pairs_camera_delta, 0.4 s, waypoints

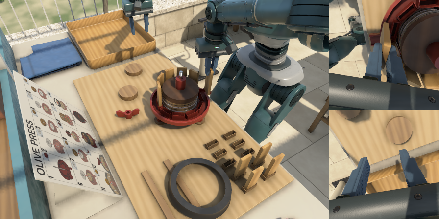R -104 -333 988, 1 70 71, -94 26 -24, 47. L 158 -134 824, 1 70 71, -98 15 -13, 9. Base. Camera 694, -1 -70 -71

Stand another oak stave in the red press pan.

R: position x=+0 y=+0 z=+0 | L: position x=-25 y=+7 z=+0 rotation rx=+0.2 ry=-0.1 rz=-0.2 grip=-9 | base forward=+0 left=+0 turn_left=+0.0
